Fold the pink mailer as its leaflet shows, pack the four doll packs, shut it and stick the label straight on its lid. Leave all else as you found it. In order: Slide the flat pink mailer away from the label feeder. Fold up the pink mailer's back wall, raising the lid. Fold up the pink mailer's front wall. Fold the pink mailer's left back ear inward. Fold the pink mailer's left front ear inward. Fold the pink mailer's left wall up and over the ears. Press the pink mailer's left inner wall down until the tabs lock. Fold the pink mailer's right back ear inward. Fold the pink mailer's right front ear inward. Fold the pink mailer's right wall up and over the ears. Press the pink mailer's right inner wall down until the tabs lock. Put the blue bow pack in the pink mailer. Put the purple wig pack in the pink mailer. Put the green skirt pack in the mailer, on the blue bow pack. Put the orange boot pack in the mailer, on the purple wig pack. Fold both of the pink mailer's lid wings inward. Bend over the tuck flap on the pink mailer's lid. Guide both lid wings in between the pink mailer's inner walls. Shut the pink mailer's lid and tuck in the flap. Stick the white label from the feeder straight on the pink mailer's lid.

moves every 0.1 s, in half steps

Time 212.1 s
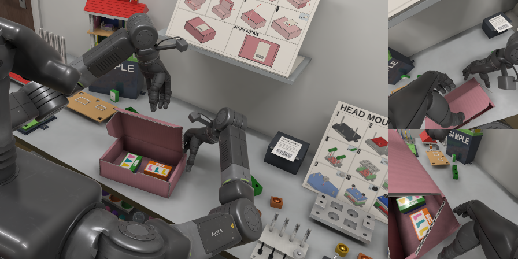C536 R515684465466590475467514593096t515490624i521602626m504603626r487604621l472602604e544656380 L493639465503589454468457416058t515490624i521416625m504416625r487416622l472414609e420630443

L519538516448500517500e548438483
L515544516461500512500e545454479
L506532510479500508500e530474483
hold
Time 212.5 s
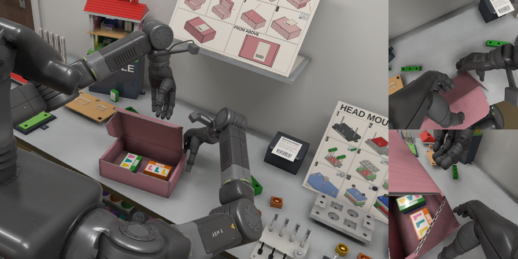C536 R515684465466590475467514593096t515490624i521602626m504603626r487604621l472602604e544656380 L496646467496575434472436428058t515490624i521416625m504416625r487416622l472414609e428620440

hold
hold
R495498497500498500500 L495502497500498500500i500501500m500501500r500501500
R484498497500490500500 L484512492489490504500
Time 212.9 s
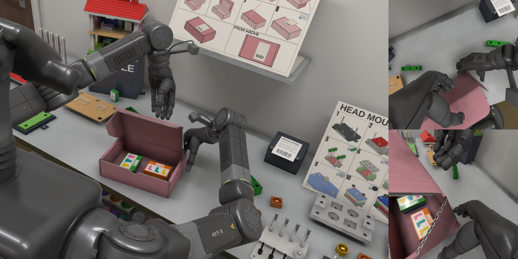C536 R515684465466590474466514593096t515490624i521602626m504603626r487604621l472602604e544656380 L496646467497575434473436428058t515490624i521417625m504417625r487416622l472414609e428620440

R471498495500484500500 L471522486482482505500t500498500i500502500m500502500r500502500l500502500e473518516
R475498497500486500500 L470522479498484499500t500495500i500502500e442530528
L477516474521492492500t500499500i500501500m500501500l500501500e423530532
L486512465536500489500t500499500i500501500m500501500r500501500l500501500e421524527
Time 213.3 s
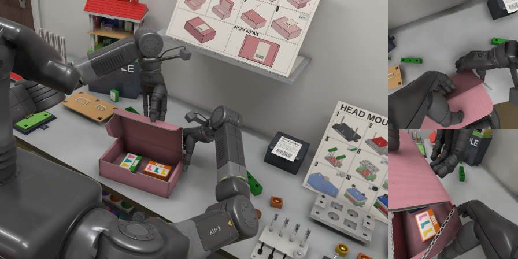C536 R511684464468590472459514590096t515490624i521602626m504603626r487604621l472602604e542656381 L492650464503575434479436426054t515487624i521418625m504418625r488418622l472416609e419625444

L488516461546500487500t500497500i500502500m500501500r500505500l500504500e417510525
L487522458557500483500t500491500i500504500m500503500r500503500l500503500e415508521
R499498497 L485528457564500482500t500489499i500505500m500503499e422514516
L486532456567502481500t500493500i500503500r500501500l500503500
